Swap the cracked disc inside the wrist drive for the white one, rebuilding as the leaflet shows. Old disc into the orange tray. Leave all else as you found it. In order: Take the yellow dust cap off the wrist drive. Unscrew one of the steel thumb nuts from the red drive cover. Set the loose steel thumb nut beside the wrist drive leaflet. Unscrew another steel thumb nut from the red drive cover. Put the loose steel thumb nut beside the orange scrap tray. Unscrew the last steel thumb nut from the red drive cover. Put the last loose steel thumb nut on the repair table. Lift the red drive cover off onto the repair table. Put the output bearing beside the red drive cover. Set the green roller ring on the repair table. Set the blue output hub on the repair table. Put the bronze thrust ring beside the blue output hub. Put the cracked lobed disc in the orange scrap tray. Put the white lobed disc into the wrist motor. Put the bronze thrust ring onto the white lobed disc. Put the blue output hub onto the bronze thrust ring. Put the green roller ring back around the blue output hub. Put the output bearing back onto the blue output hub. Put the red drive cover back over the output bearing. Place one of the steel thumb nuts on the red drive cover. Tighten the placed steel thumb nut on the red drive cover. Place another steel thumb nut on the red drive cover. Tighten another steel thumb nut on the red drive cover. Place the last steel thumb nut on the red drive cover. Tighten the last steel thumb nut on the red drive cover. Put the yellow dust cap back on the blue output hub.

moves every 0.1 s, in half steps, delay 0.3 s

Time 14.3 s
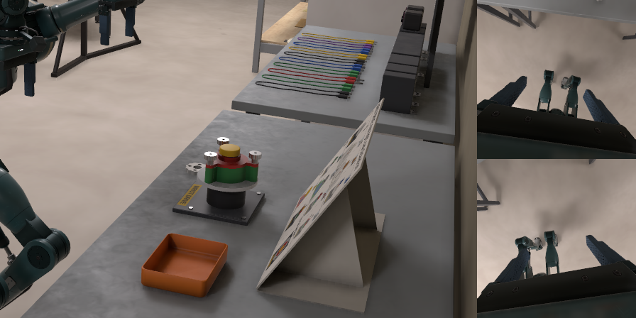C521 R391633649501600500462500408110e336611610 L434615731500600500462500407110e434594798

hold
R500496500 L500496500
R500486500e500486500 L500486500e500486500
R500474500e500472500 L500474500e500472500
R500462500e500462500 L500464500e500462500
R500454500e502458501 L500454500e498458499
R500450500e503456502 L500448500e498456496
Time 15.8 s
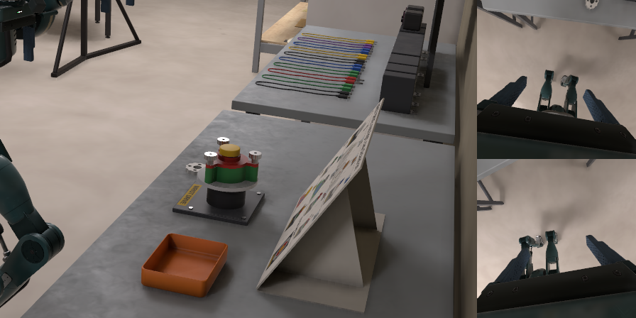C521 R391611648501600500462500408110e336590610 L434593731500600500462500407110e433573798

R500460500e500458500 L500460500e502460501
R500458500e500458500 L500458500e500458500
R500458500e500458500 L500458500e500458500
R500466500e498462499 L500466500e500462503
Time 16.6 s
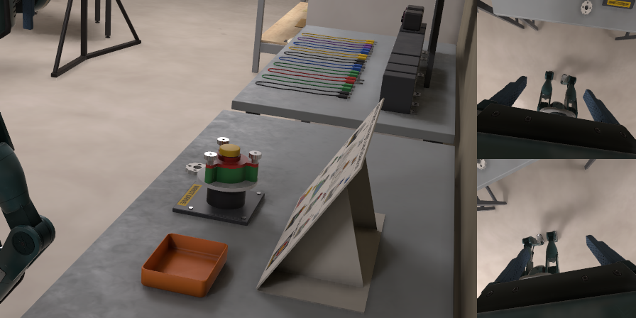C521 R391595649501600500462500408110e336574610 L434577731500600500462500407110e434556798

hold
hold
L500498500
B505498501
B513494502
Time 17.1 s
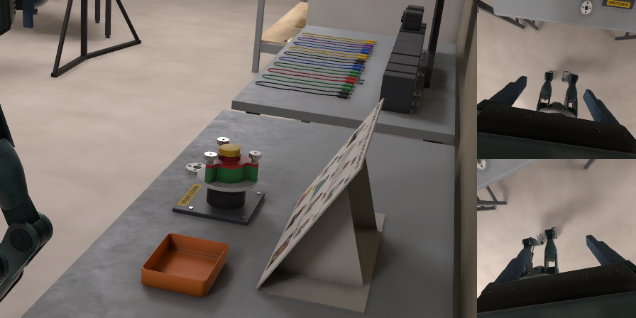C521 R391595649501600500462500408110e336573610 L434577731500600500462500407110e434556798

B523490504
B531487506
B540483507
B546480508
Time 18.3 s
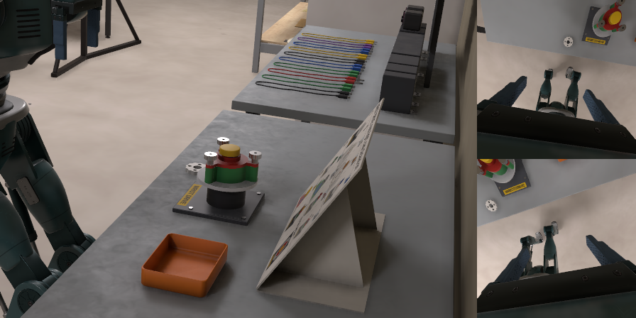C521 R438595613501600500468500405110e385573571 L475577698500600500468500405110e470555765

B549479508
B542482508
B535485507
B527488505
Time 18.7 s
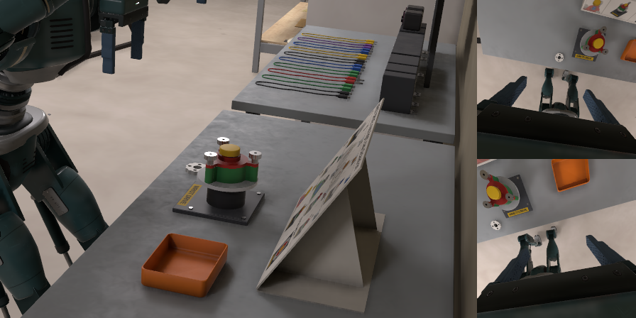C521 R460595598500600500470500404110e408573554 L496577684499600500471500404110e488555751

B519492503
B510496501
hold
hold
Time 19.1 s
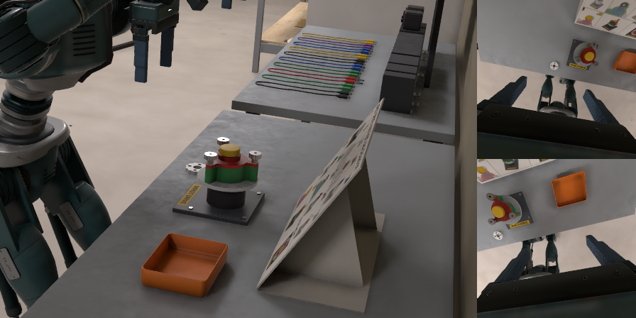C521 R472595590500600500472500404110e421573545 L506577676499600500472500404110e498555743

hold
hold
R503502502500500500460 L502502501
R508508513500500500460e507492505 L507510515e494498518
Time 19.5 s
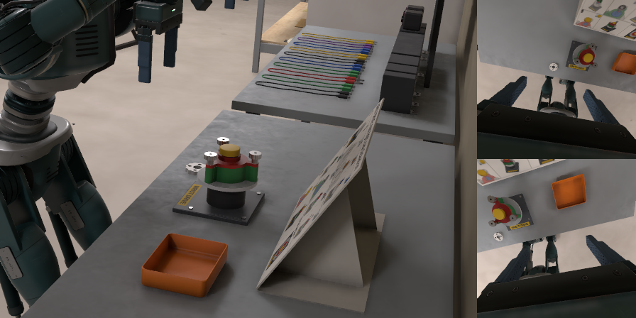C521 R472595590501600500472500404110e422573545 L506577676500600500472500404110e498555743

R519518526500500500460e514484508 L515520530e488496538
R533530543500500500460e526476516 L525534552e480496559
R546542557500500500467e545480522 L531546566e471496572
R550546565e561494528 L536550574e468502576
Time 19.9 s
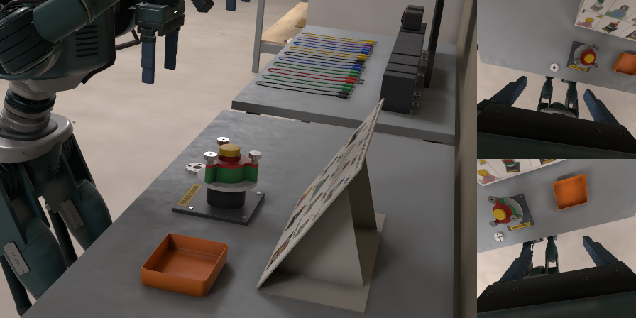C521 R475597593501600500472500404089e423572546 L508579679500600500472500404110e497555747

R553548567e567502533 L538552578e475518570
R553550567500498500500e568506539 L538554578e481536565
R552552569e568510543 L538556578e482542561
R553550570e566514545 L539554579
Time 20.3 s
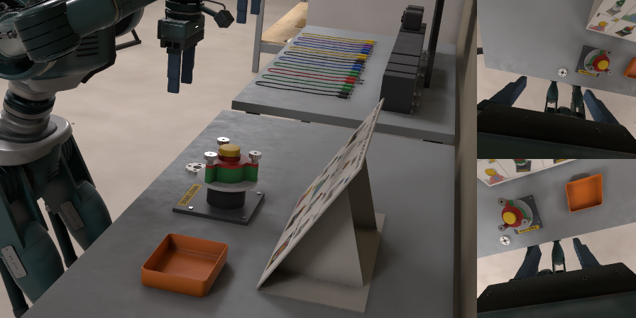C521 R485607606500600500472500404056e436569552 L515590695500600500472500404110e491557763

R555548568e565512551 L539554579
R555550568 L538554578
R551552566 L536556577
R546556560503498500500 L533560570
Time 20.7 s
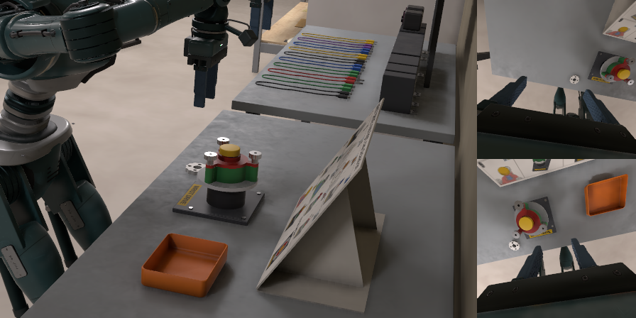C521 R497618621500600499473499404056e451572563 L524602713499600500472500404110e487566775

R540560551 L529562560
R525554530 L517556534
R511544513 L508546516
R500526503 L502526504
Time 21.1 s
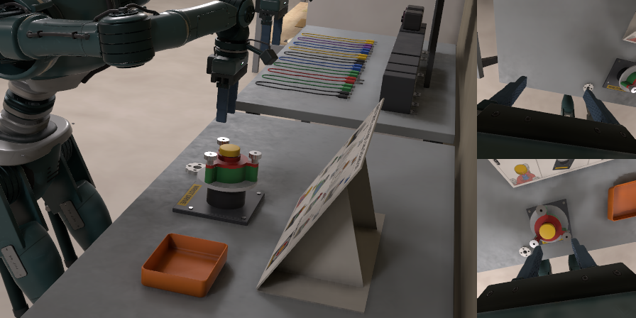C521 R507630635499600500474500403056e462577574 L531615728499600500472500404110e482574783

hold
hold
hold
hold
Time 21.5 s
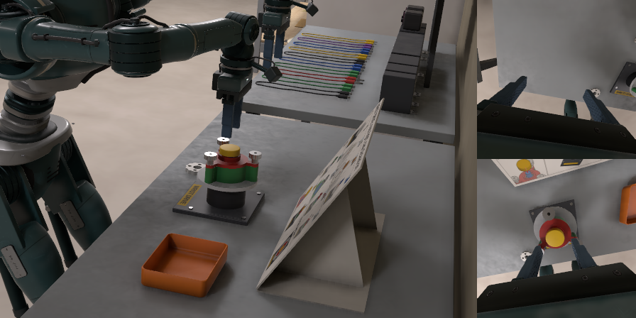C521 R508637636500600500474500403056e463580575 L532622730499600500472500404110e481577785

R503516502
R505532503
R503540502 L500500500
R502540501
R502534501
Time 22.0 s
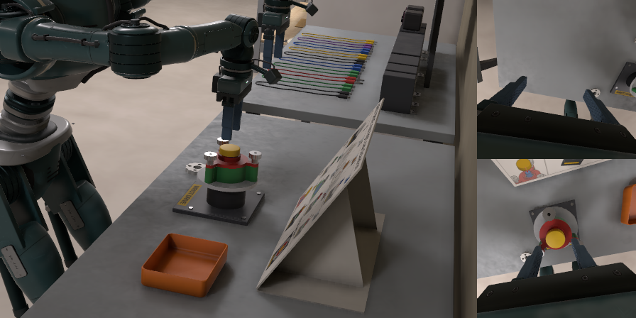C521 R509640637500600501474501403056e464582576 L532622730500600500472500404110e481577785

R499526502
R499514502
hold
hold
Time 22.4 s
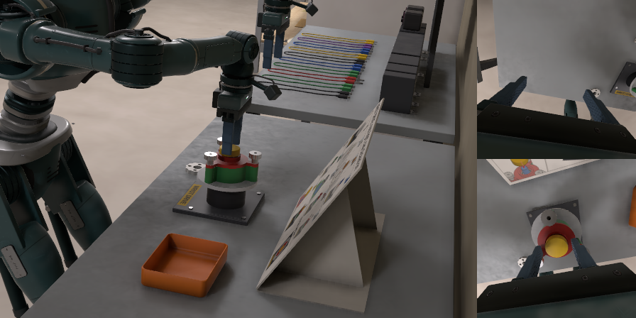C521 R509647637500600501474500403056e464586576 L532622730500600500472500404110e481577785

R500500500498500499479
hold
hold
hold
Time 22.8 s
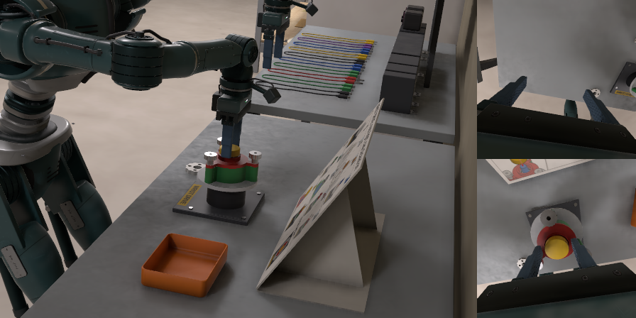C521 R509648637500600500474500403046e464586576 L532622730500600500472500404110e481577785

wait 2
R500482500502500501490
R501466498502502501500
R504456488500506500500
R503462478499514502500
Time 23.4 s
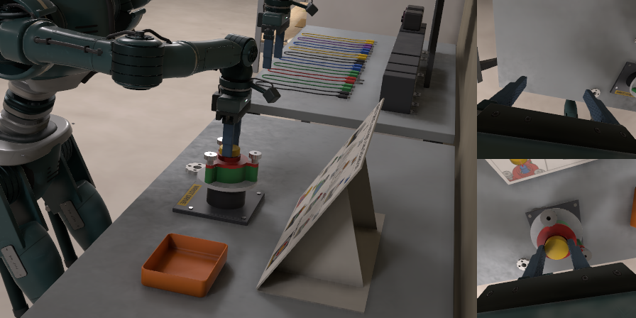C521 R509648637500600500474500403043e464586576 L532622730500600500472500404110e481577785

R508476464500540500500e487480484
R511490454498568499500
R514498439500586500500
R517500428500594500500
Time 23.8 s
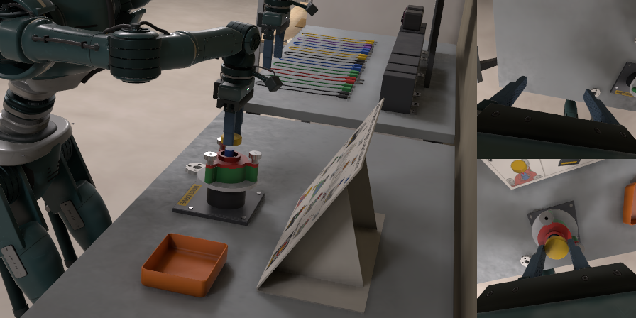C521 R509639634500600500465500406043e462581574 L532622730500600500472500404110e481576785

R517500424499596502500
R518502427497594500500
R516508433498594499500
R513520440498592499500
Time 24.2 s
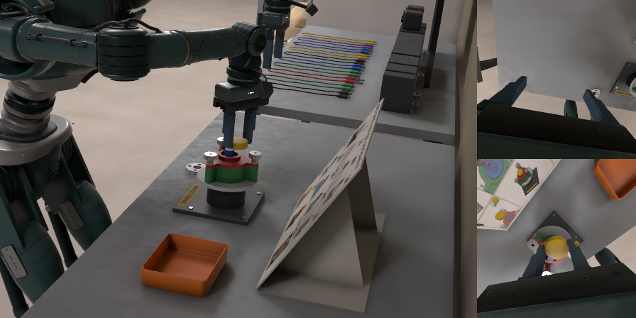C521 R513639620500600500415500447043e457581567 L532622730500600500472500404110e481576785

R511544449500568500500
R510566458500542500500
R506586475500520500500e500532497
R503596490
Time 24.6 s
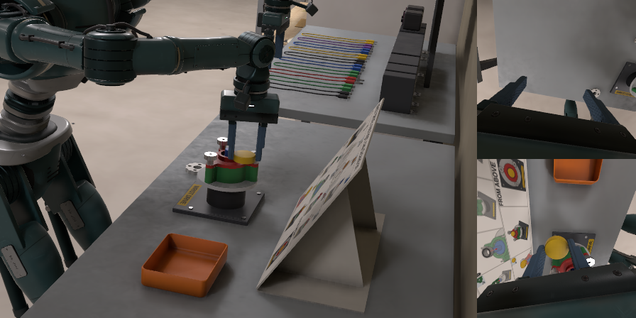C521 R516642605500600500401500513043e453583563 L532622730500600500472500404110e481576785

R501596498
R500594500
R502576501
R502554501
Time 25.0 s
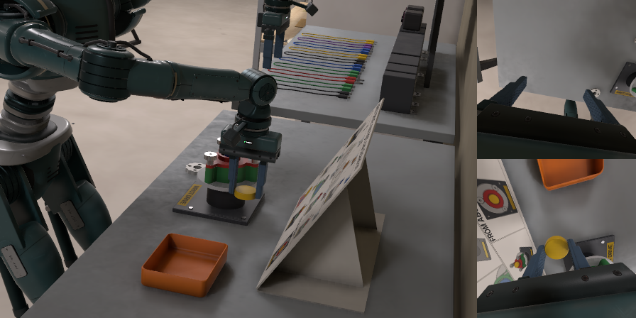C521 R517661601500600500403500526043e454592563 L532622730500600500472500404110e481576785

R500536500
R499524502
R500512500
R500502500500502500514
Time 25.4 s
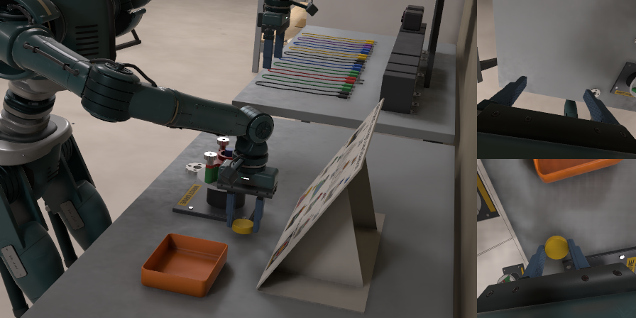C521 R517677601500600500403500526043e455598565 L532622730500600500472500404110e481576785

R498502499500502500513
hold
hold
R502498501
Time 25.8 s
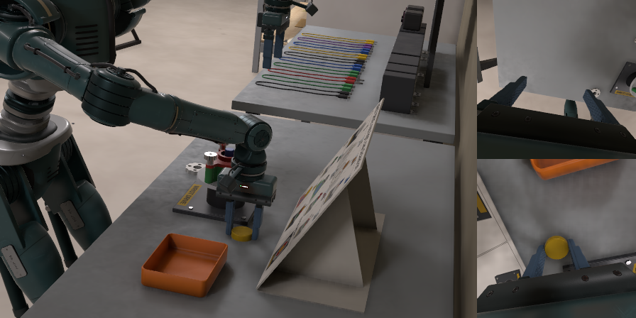C521 R517679601500600500404500526049e455599565 L532622730500600500472500404110e481576785

hold
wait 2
R500484500500518500500
R500466500499540502500
R500444500499564502500
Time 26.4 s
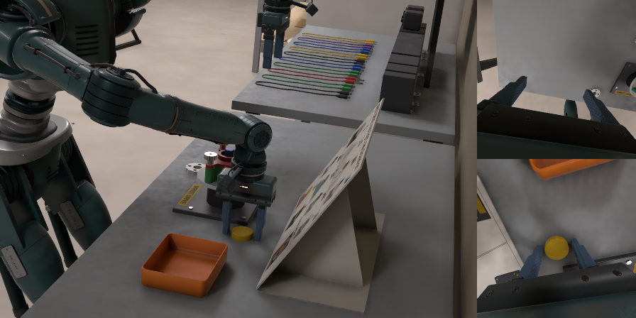C521 R517679601500600500404500526056e455599565 L532622730500600500472500404110e481576785

R500430500500584500500
R500420500500594500500
R498418499499600502500e496456492
R500420503499600502500e495452497
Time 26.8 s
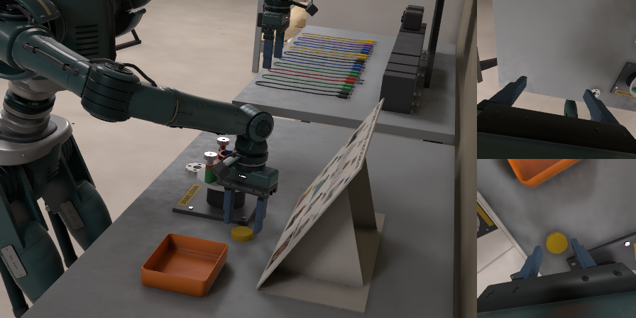C521 R517670601500600500420500560056e454594563 L532622730500600500472500404110e481576785

R501424508499600502479e500460500 Le497496500
R501434516499602502500
R503448527499600502500
R506466543499600502500
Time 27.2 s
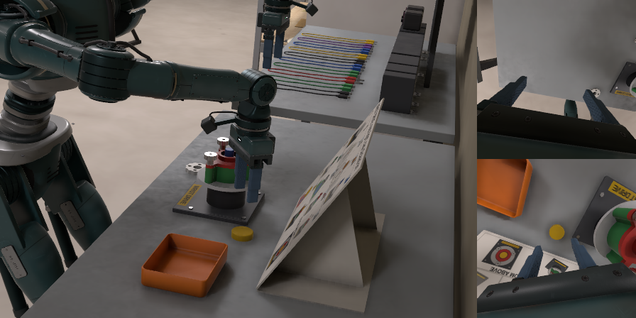C521 R517652601500600500482500598056e453585562 L532622730500600500472500404110e481576785

R510478559500602500500
R512492570500602500500
R513502578499600502500
R514508581497598500500
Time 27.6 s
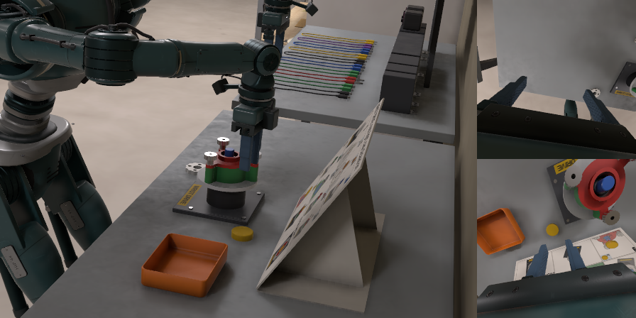C521 R518642609500600500556500583035e457581567 L532622730500600500472500404110e481576785

R513508575497594500500
R510506559500576500500
R505504541500554500500
R502502521500528500500
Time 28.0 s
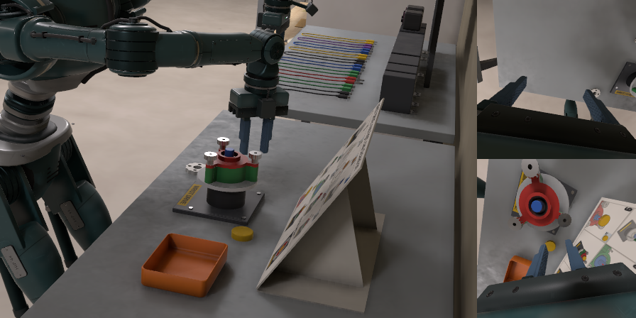C521 R521642626500600499597500523035e465580578 L532622730500600500472500404110e481576785

R501500508
hold
hold
R500504500500514500500
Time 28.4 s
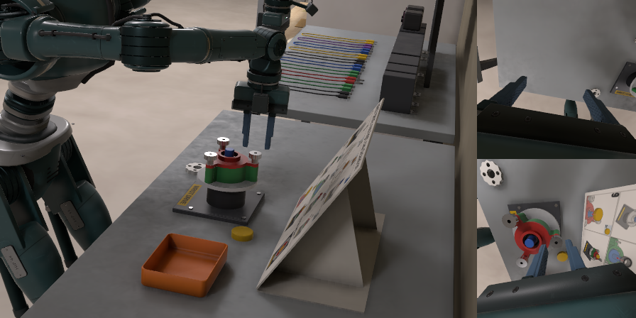C521 R522643633500600500599500489035e467580582 L532622730500600500472500404110e481576785

R498506499500528500500
R498508499500536500500
R500508500500540500500
R500512500500536500500e502494504
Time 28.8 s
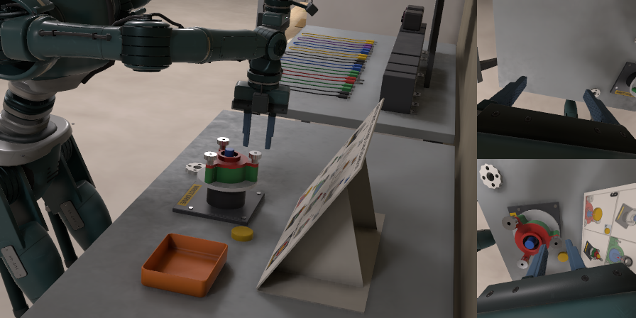C521 R522643634500600500598500482035e467580582 L532622730500600500472500404110e481576785

R500514500500528500500e500500500
R501518498500516500500e502506501
R501520498500504500479
R500512500
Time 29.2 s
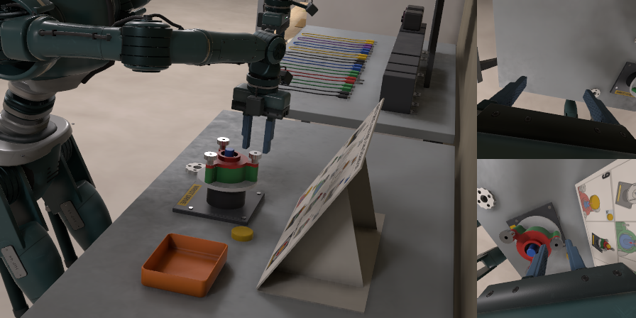C521 R522645633500600500590500456035e467580582 L532622730500600500472500404110e481576785

hold
hold
hold
hold
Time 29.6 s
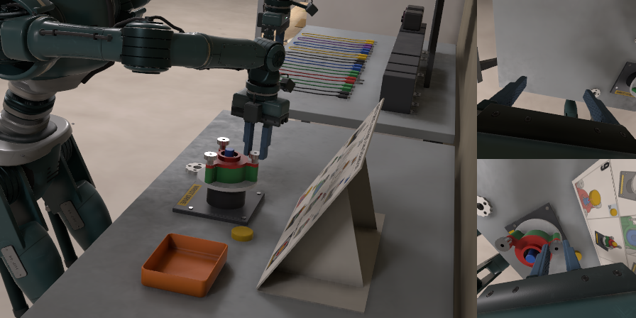C521 R522648633500600500588500453025e467581583 L532622730500600500472500404110e481576785

R501502498500452500500
R501502498501402498500
R501502498501382498500
R501502498501382498500
R503502500501384498500
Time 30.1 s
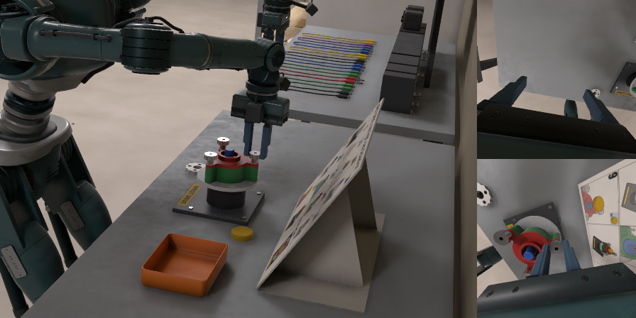C521 R522648633500600500599500486025e467582582 L532622730500600500472500404110e481576785

R503502500501382498500
R503502500503380500500
R503502500503382500500
R503502500503382500500
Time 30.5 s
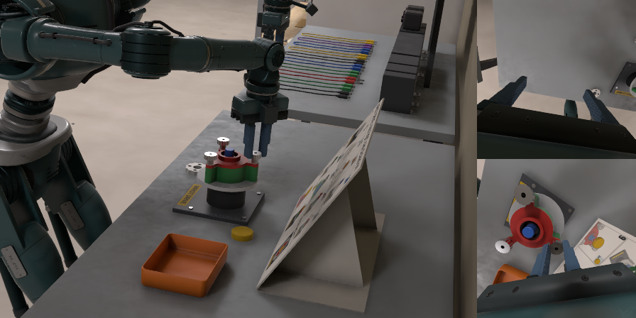C521 R522648633500600500573500568025e468583582 L532622730500600500472500404110e481576785

R503502500501382498500
R503502500503384500500
R503502500503382500500e500500500
R503502500503382500500
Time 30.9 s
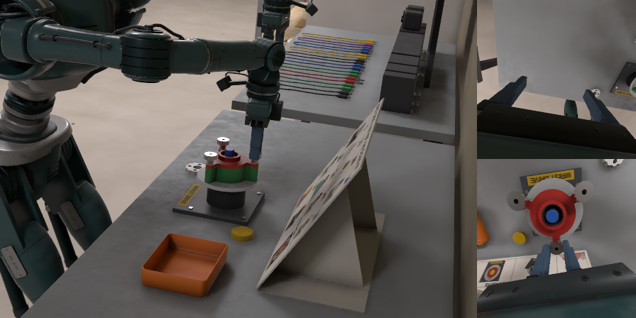C521 R522648633499600499494501600025e468585582 L532622730500600500472500404110e481576785

R503502500503382500500
R503502500503382500500
R503502500504382501500
R503502500504382501500
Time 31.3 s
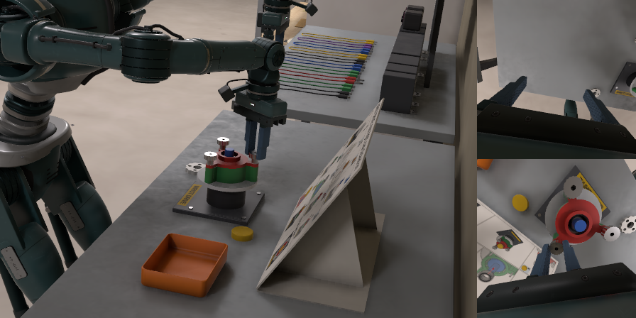C521 R522648633500600499419501559025e468585582 L532622730500600500472500404110e481576784

R503502500503382500500
R503502500502384501500e498500499
R503502500502382501500
R503502500501380498500
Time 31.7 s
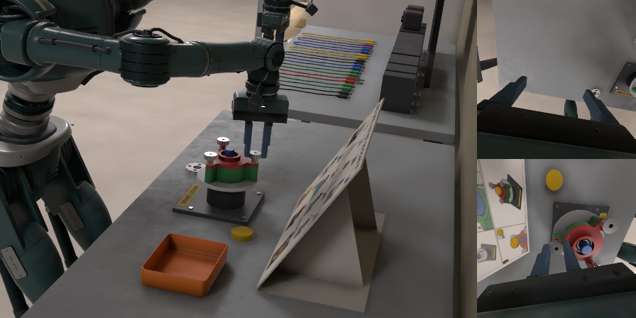C521 R522648633500600500403500474025e467587582 L532622730500600500472500404110e481576784

R503502500501382498500
R503502500503382500500
R501502498503382500500
R501502498503382500500
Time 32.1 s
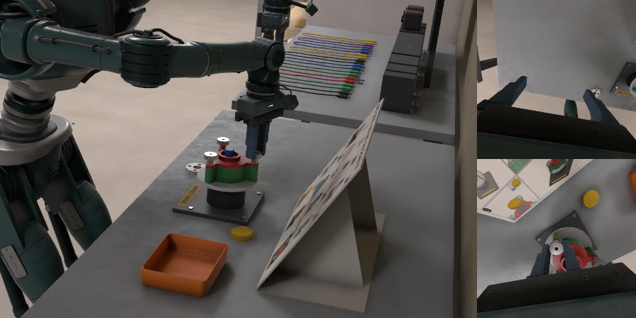C521 R522648633500600499470499405025e468587582 L532622730500600500472500404110e481576785

R501502498503390500514
R501502498503432500508
R501502498500476500500
R502498501500496500500
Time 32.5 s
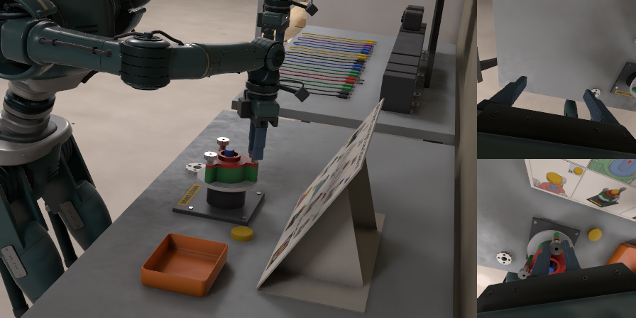C521 R522648633500600500543500410025e467588582 L532622730500600500472500404110e481576785

R500498503500508500500
R500500500500550500500
R500500500500594500500e500494500
R500500500500612500500
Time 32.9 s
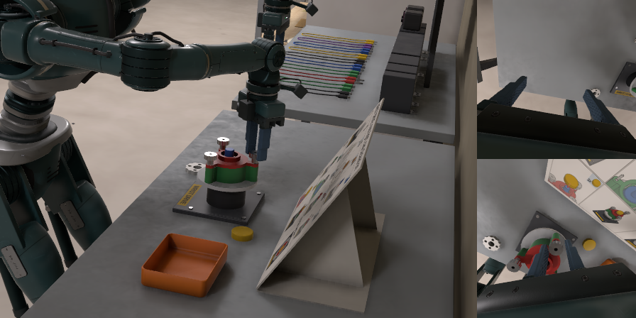C521 R522648633500600500550500414033e467588582 L532622730500600500472500404110e481576785

R500498500500616500500
R498500499499616502500
R500500500499618502500
R500500500497618500500
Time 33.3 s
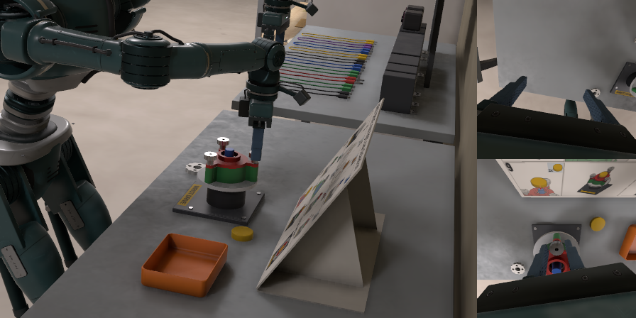C521 R522648633500600500475500403033e467587581 L532622730500600500472500404110e481576785

R500500500498616499500
R500500500500616500500
R500500500500618500500e498488499
R500500500499618502500
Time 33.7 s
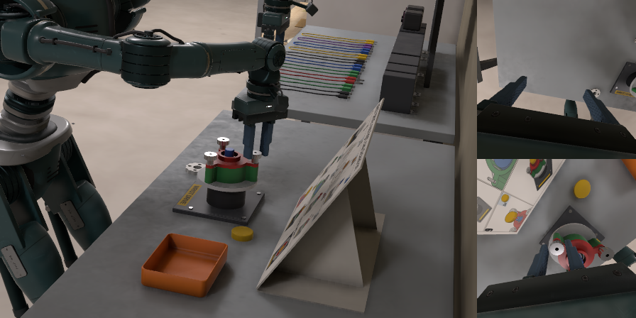C521 R522648633500600500409500458033e467587582 L532622730500600500472500404110e481576785

R500500500497616500500
R500500500498616499500
R500500500500616500500
R500500500500618500500
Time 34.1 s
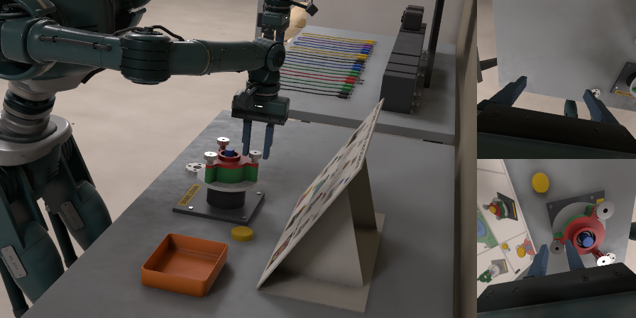C521 R522648633500600500410500544033e468585582 L532622730500600500472500404110e481576785

R500500500499616502500
R500500500499616502500
R500500500497616500500
R500500500498618499500
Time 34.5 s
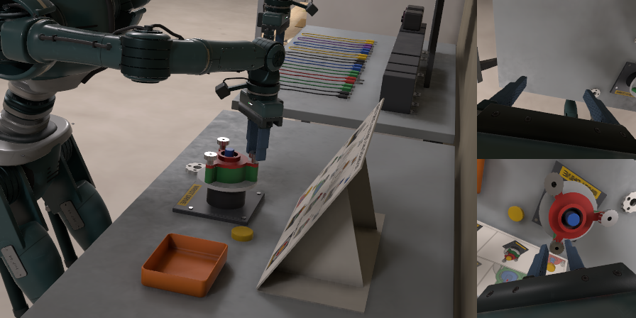C521 R522648633500600500477500597033e467584582 L532622730500600500472500404110e481576785

R500500500498618499500
R500500500499616502500
R500500500499616502500
R500500500498618499500
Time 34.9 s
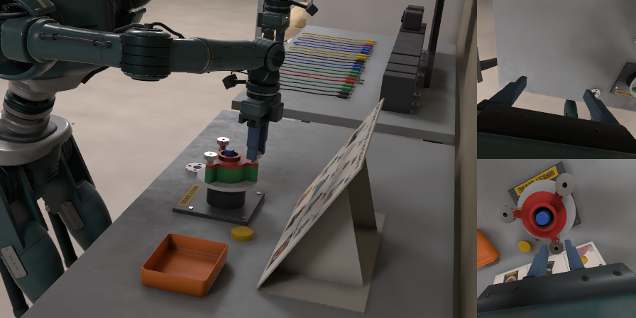C521 R522648633500600500561500579033e467584582 L532622730500600500472500404110e481576785

R500500500498616499500
R500500500499616502500
R500500500499608502481
R500500500500568500500
